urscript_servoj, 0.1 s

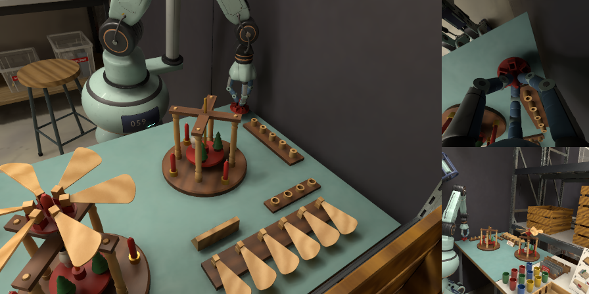R joints -51 20 123 -14 31 25, 232 316 871, 0 2 -100, 80 60 1, 10, tips 0 -12 146, 11 7 148, -12 7 147. Torso joints 236. Base. Camera 1016 -296 1432, -65 44 -62, 54 84 4
servoj([-0.8870, 0.3474, 2.1450, -0.2364, 0.5420, 0.4354])
rq_move(237)
set_thumb([0.000, -0.012, 0.146])
set_index([0.011, 0.007, 0.148])
set_middle([-0.012, 0.007, 0.147])
set_torso([0.236])
set_base([0.000, 0.000, 0.0000])

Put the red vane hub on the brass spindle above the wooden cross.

servoj([-0.8585, 0.2994, 2.1319, -0.2105, 0.5976, 0.4045])
rq_move(255)
set_thumb([0.000, -0.003, 0.141])
set_index([0.001, 0.001, 0.142])
set_middle([-0.001, 0.001, 0.142])
set_base([0.000, 0.000, 0.0001])
